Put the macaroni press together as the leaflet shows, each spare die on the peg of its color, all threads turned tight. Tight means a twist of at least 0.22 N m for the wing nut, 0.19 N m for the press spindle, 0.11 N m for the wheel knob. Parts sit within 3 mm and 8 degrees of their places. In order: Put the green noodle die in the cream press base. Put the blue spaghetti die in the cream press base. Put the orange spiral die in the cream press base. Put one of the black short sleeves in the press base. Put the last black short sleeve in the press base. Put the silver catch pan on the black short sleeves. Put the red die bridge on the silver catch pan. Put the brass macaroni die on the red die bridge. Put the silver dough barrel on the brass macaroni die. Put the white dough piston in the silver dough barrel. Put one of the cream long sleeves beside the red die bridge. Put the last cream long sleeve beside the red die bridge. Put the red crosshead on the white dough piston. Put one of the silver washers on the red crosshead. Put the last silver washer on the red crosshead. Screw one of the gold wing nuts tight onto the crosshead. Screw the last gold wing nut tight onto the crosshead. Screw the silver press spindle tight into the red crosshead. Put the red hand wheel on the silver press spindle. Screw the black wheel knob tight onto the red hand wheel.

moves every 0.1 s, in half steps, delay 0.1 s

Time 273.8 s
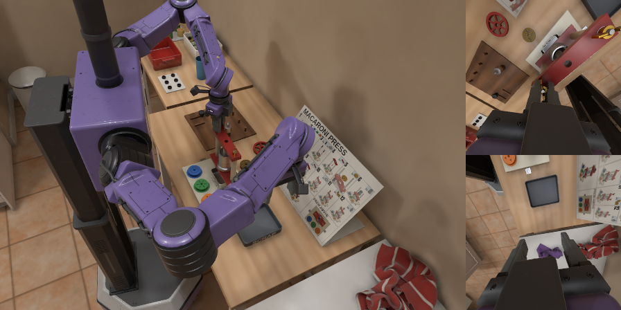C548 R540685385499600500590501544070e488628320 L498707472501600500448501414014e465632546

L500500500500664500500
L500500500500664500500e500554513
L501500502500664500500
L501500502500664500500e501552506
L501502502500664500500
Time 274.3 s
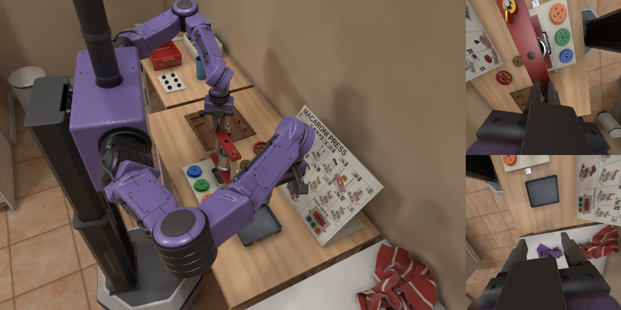C548 R540685385499600500590501544070e488628320 L498707472500600499401500516014e465642549

L501502502499664498500e500554504
L501502502499664498500
L501502502500660500500e498550505
L501502502500644500500
L501502502500624500500
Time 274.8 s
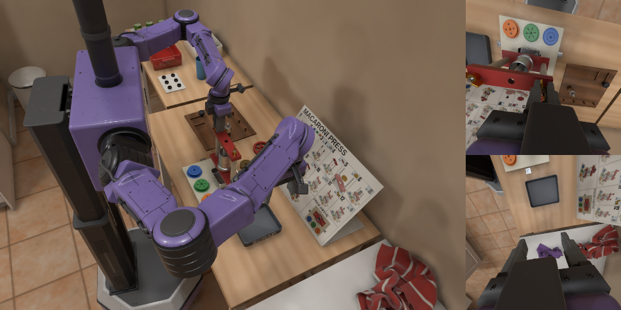C548 R540684385499600500590500544070e488627320 L498707472500600500457500590014e465651549

L501502502500606500500e498534501
L501502502500596500500
L501502502500594500500
L501502502498592501500e497530499
L501502502498592501500
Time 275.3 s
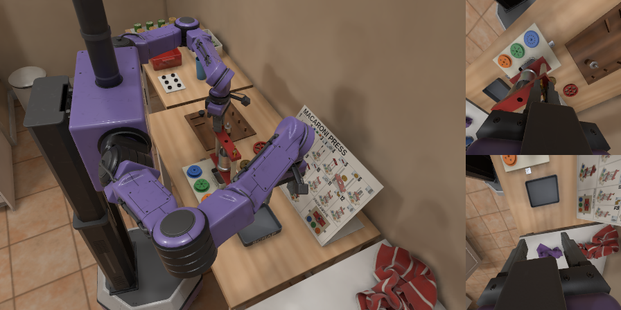C548 R540684385499600500590500544070e488628320 L498707472500600500539500592014e465657549

L501502502498592501500
L501502502500592500500e501530493
L501502502500594500500
L501502502500594500500
L501502502500590500500e500530491
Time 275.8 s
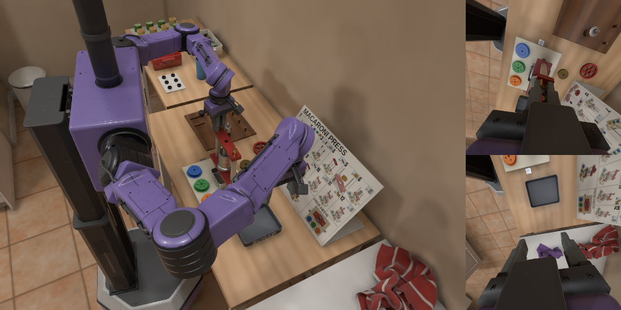C548 R540685385499600500590501544070e488628320 L498707472500600500585500553014e465662548

L501502502500574500500
L501502502500558500500
L501502502501544502500
L501502502501536502500
L500502500501534502500
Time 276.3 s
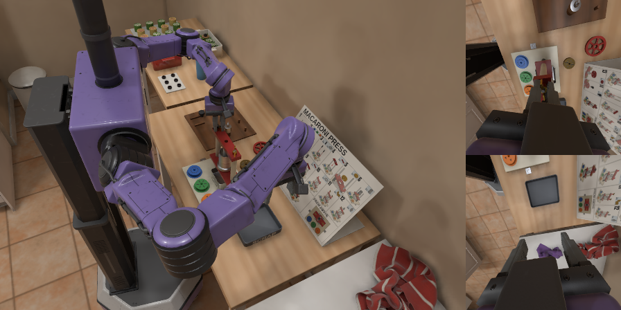C548 R540685385499600500590500544070e488628320 L498707472500600501599500511014e465666548

L500502500501532502500
L500500500500532500500
L500500500500532500500
L500500500501534502500e500516496
L500502500501534502500
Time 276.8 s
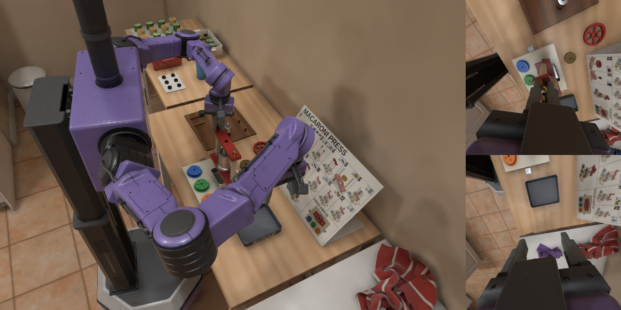C548 R540685385499600500590501544070e488628320 L498707472500600501599500489014e465668547

L500500500501534502500
L500500500500532500500
L500500500500524500500
L500500500500498500500
hold
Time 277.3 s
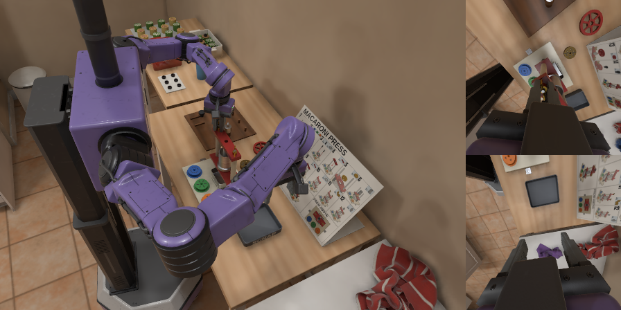C548 R540685385499600500590501544070e488628320 L498707472500600501595500470014e465670547

hold
hold
hold
L500500500500496500532
hold
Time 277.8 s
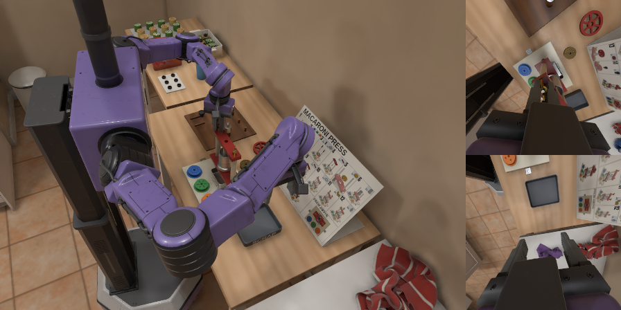C548 R540685385499600500590501544070e488628320 L498707472500600501596500472014e465670547

hold
hold
hold
hold
L500470500
L501440502500496500500
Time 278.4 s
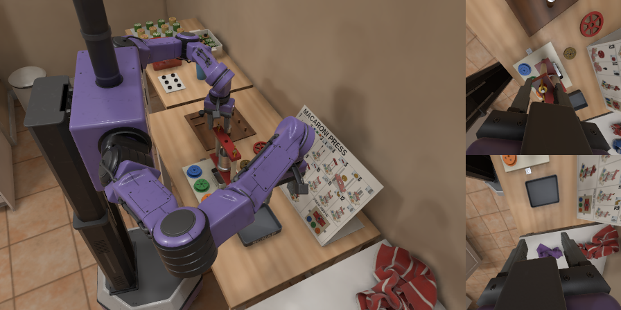C548 R540685385499600500590501544070e488628320 L498707472500600501597500474046e465670547

L501416506500486500500
L502414513500470500500e505428511
L505432522500444500500e493436517
L505456531500420500500e483446520
L509486543500392500500e470458529
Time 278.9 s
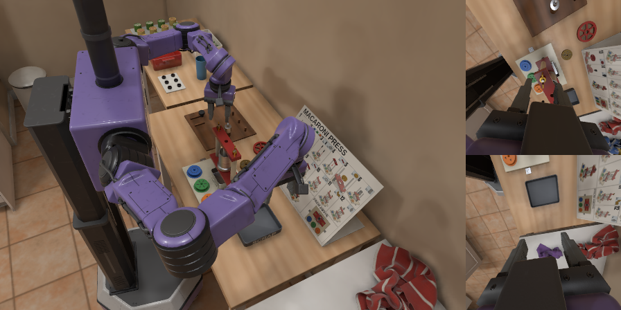C548 R540685385499600500590501544070e488628320 L498696473500600501598500482046e466659548

L508510550500374500500e461468534
L510526554500364500500e456476536
L510534555500360500500e455480535
L510536555500358500500e456486532
L510538555500356500500e456492529
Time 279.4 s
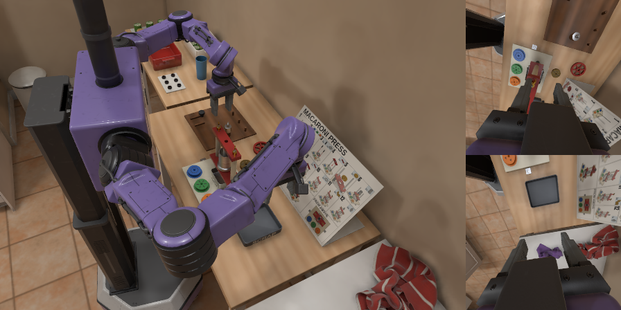C548 R540685385499600500590501544070e488628320 L500695482499600500579500561046e459652554

L509542556500356500500
L510546555500356500500
L510550555500358500500
L510552555500358500504e463502519
L510556555500358500500e466508517
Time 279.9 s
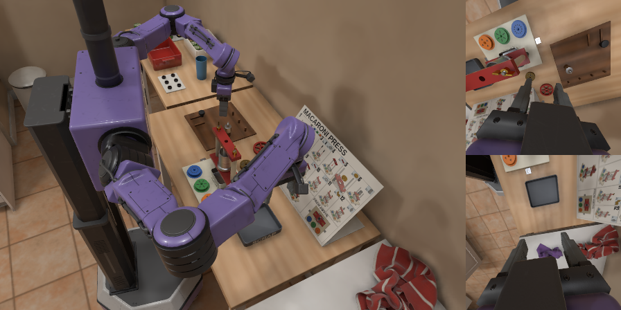C548 R540685385499600500590501544070e488628320 L502702492499600500505500600046e451650559

L510560555502356499500e465510516
L510566555503356501500e472512512
L510570555503356501500e474514511
L510574555500358500500e477516507
L508576554500358500500e479518507
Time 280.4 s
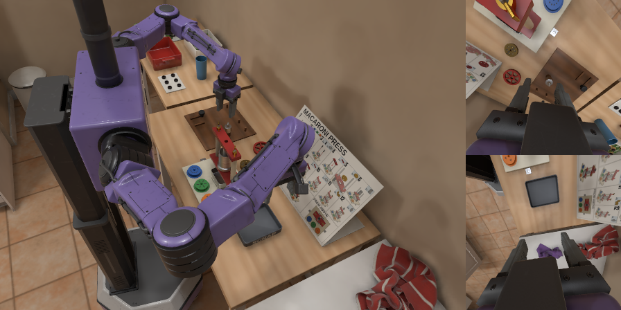C548 R540685385499600500590501544070e488628320 L504715504499600500416500554050e445652562

L508578554500358500500e480518506
L508580554502356499500
L510580555502358499500
L510578554502362499500
L508574546500384500500e496520500
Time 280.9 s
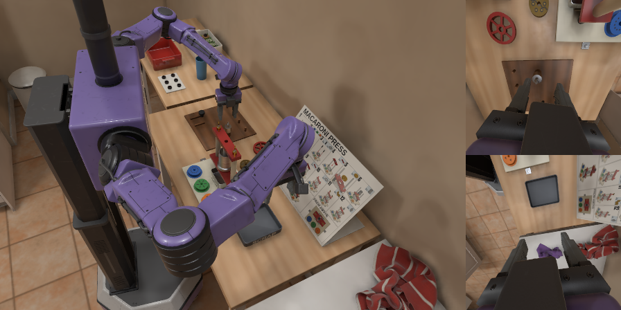C548 R540684385499600500590501544070e488627320 L506730514500600500407500463050e441655563

L505566536500410500500
L502548521500446500500
L503526510500472500500
hold
L500502500
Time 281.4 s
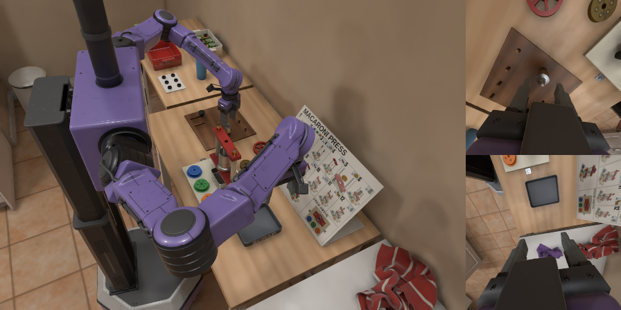C548 R540685385499600500590501544070e488628320 L507742521500600500442499418050e441658563

hold
hold
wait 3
L500518500502500499500
L500536500
L500544500
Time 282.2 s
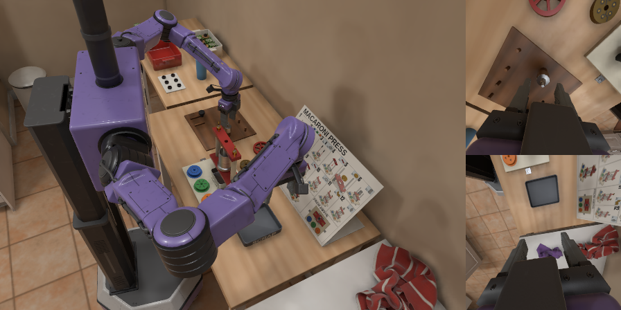C548 R540685385499600500590501544070e488628320 L507742521500600500443500418050e441658563

L500540500
L500532500
L500528500
L500526500
L500524500
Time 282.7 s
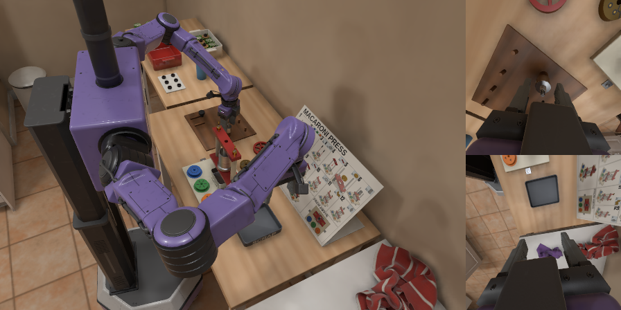C548 R540685385499600500590501544070e488628320 L507749521500600500443500418050e443661562

L500518500
hold
hold
hold
L500500500500500500460
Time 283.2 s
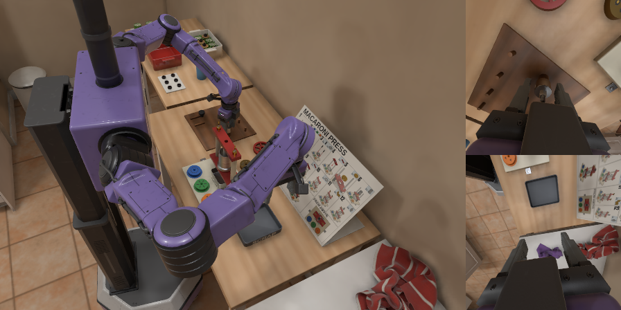C548 R540685385499600500590501544070e488628320 L507753521500600500443500418050e444662562

L500500500500500500460
L500500500500500500468
hold
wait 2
L500470500
L500438500e482482509
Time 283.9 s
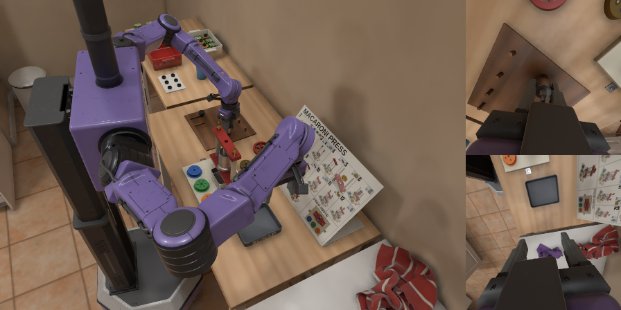C548 R540685385499600500590501544070e488628320 L507753521500600500443500418031e444662562

L500398496500496500500e477470512
L499374489500492500500
L498362474500478500500
L498362456500466500500
L497370434501446502500
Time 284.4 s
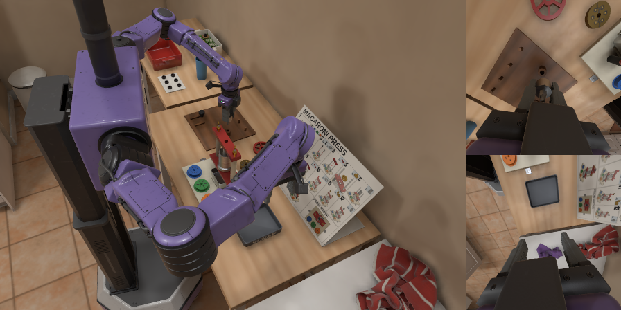C548 R540684385499600500590501544070e488627320 L507733519501600500448500414031e440656564

L497380416501432502500e539448484
L497390403501420502500e550446479
L498396395500414500500e559444470
L497402389500408500500e564436463
L496408383500404500500
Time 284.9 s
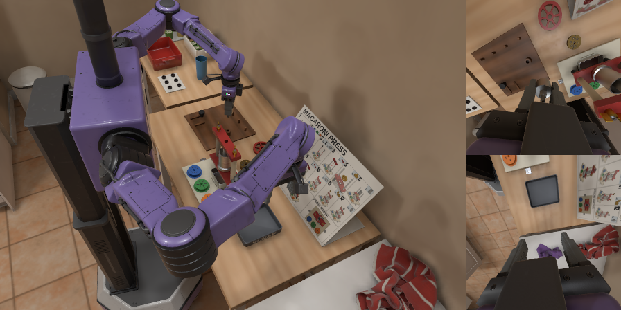C548 R540685385499600500590501544070e488628320 L507713505500600501487501401031e447646561

L495418377498400501500
L495426372498396501500e572416429
L495436368498390501500e569414420
L495446363500386500500e567414407
L495460363500386500500e561414396
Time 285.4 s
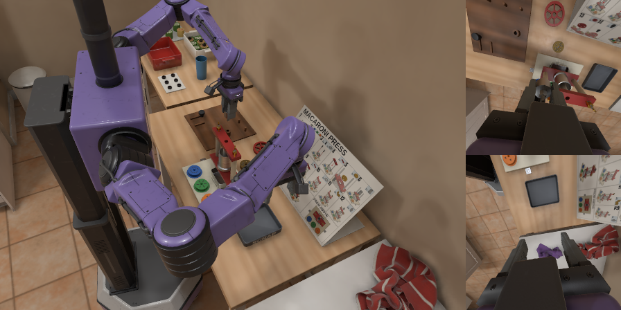C548 R540685385499600500590501544070e488628320 L506696479499600500557501418031e460631550

L493478369500392500500e548406383
L495508399499418498500e531420399
L497534437499446498500e519442423
L499536471e509470457
Le505488479
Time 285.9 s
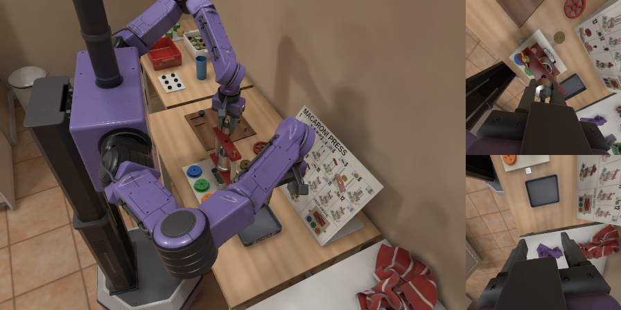C548 R540685385499600500590501544070e488628320 L505695459499600501592501461031e469615530

L502510499
hold
hold
hold
hold
